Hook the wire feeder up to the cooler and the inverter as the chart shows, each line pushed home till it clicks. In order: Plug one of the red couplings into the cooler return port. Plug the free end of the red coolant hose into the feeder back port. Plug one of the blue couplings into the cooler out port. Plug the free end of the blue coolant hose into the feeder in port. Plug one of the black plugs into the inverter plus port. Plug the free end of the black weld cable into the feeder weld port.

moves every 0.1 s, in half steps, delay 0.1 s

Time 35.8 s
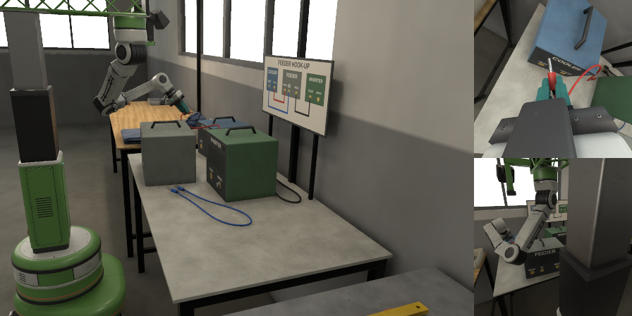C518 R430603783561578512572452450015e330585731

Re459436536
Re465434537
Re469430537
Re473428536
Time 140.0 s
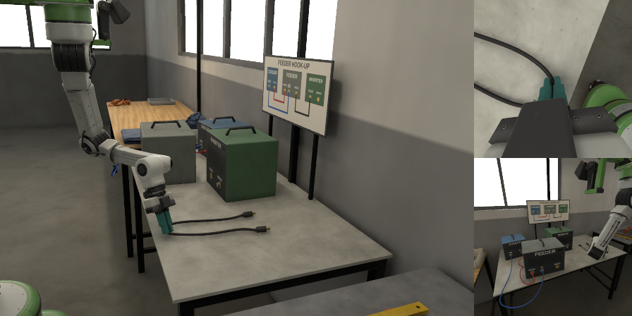C518 R444663539530591473435500424008e361602607

hold
R500508500 B500500500
R500514500500500500529
R500510500
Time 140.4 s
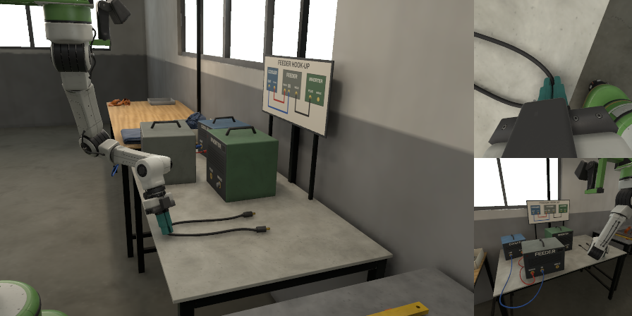C518 R444665539530591473435500424008e361602607

R500504500
hold
hold
hold
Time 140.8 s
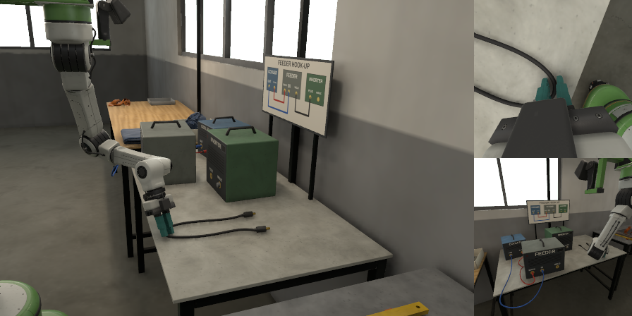C518 R444666539530591473435500424022e362602607

hold
hold
R500496500
R500480500
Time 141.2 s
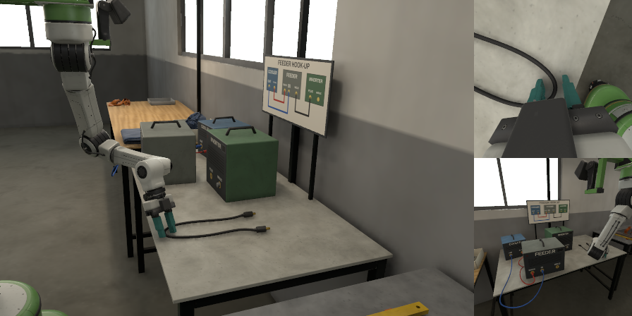C518 R444665539530591473435500424037e362602607

R501458502
R509442506500494500500e498502497
R522438512500488500500e499506487
R543458522500478500500e504512473
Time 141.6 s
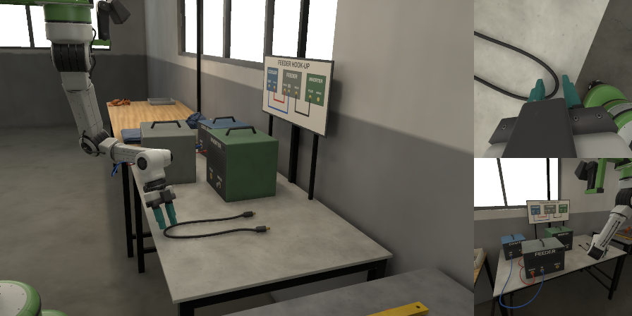C518 R446656540531591474437500422037e361602607

R559484533499470498500e509516463
R567500540499466498500e509518456
R567502540499464498500
R567502540501464497500
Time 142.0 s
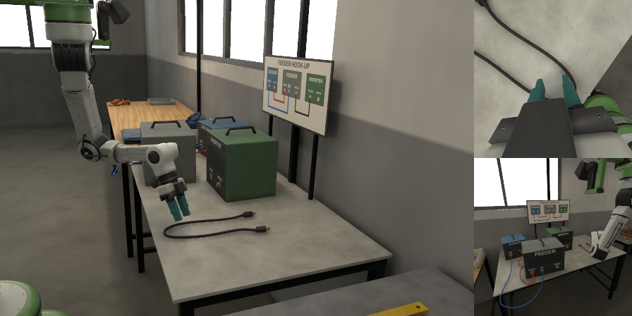C518 R458653548537591481456499410037e363605600

R567502540501464497500
R567502540501464497500e523518425
R567502540501464497500
R567500540501466497500
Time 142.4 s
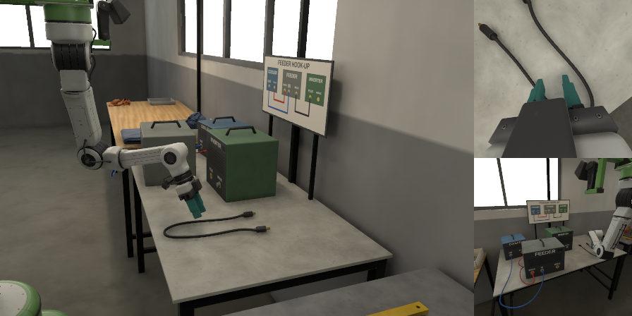C518 R473653556542591491481499402037e367608587

R565500541502466499500
R564502540502464499500
R564502540502464499500e560484387
R565502541503464498500
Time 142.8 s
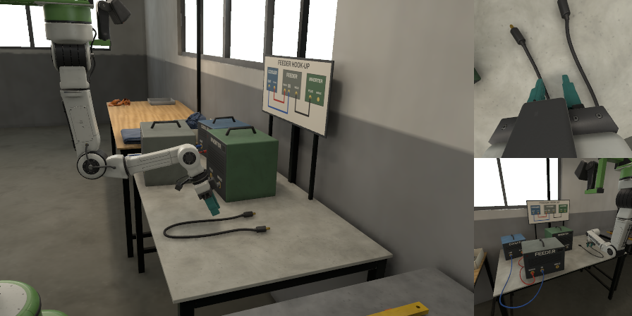C518 R487654564543590502507499400037e376609562

R566500543502464496500
R565500539502464496500
R565500541503464498500
R560498537503468498500
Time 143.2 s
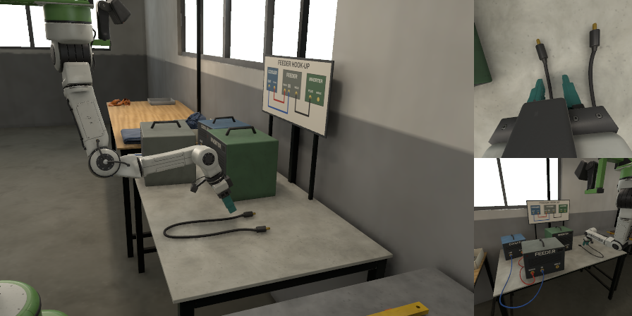C518 R501655573542590514533499406037e392603545

R551498531503472498500
R537498524503480498500
R524498515502488499500
R511498510502494499500
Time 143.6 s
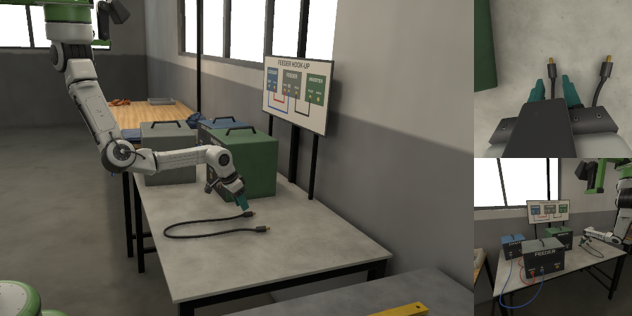C518 R510655579539589522549500413037e406595539

hold
hold
R508514505500506500500e504504517
R517530508500512500500
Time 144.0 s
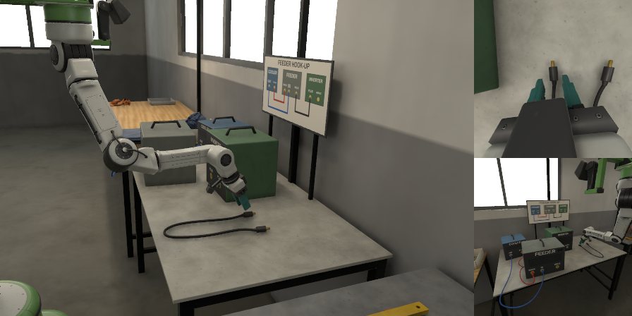C518 R511655580539589523550500414037e408594539

R516540511499510498500
R516536506499506498500
R510532505
R508526502500502500500
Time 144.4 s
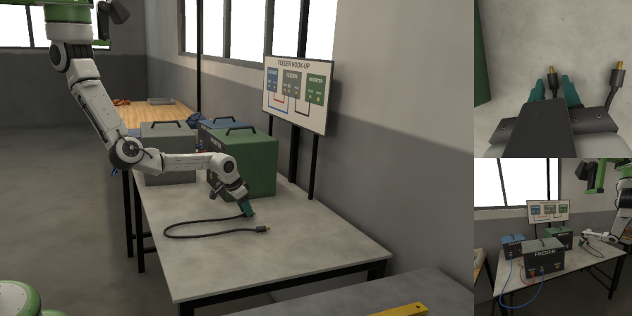C518 R515663582541589520545500411037e411593544

R504514502
hold
hold
R499500498500500500463
hold
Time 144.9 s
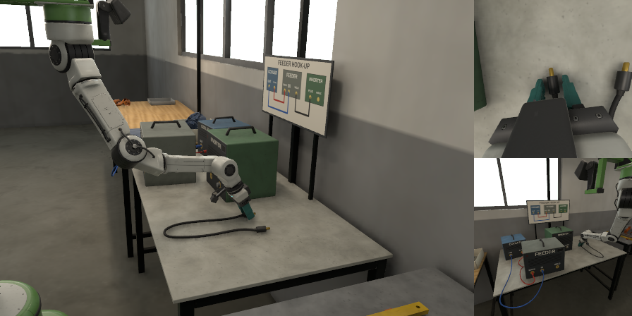C518 R516666582541589520544500410037e413593545

hold
hold
hold
hold
hold
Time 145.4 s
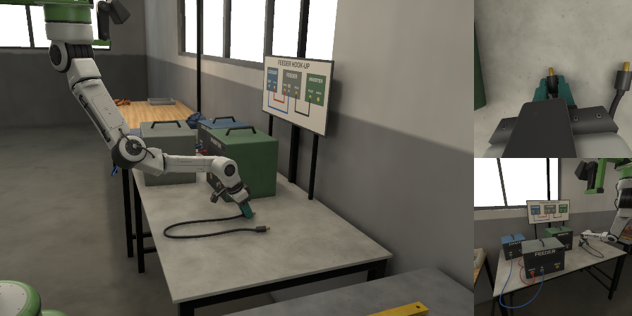C518 R516666582541589520544500410022e413593545

hold
R500496500
R500482500
R500466500500502500500
R502452499500508500500
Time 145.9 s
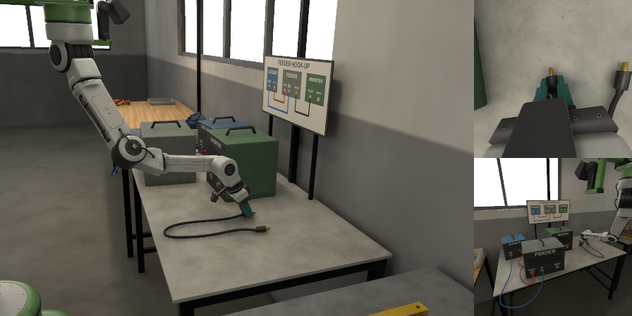C518 R516664582541589520544500410020e413593545

R502450499500514500500
R502460499500514500500
R500474500500510500500e494504506
R500486500
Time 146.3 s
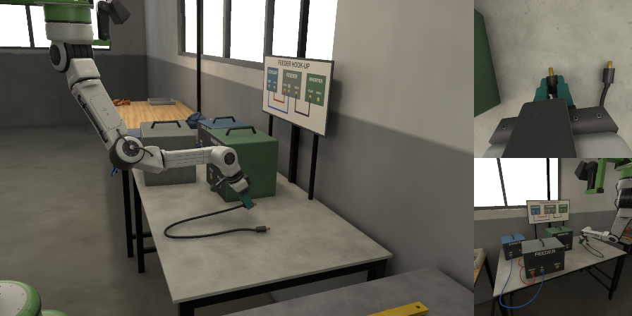C518 R516655582542589517537500407020e412593543

R498496501500502500500
hold
hold
R481492508503500501500
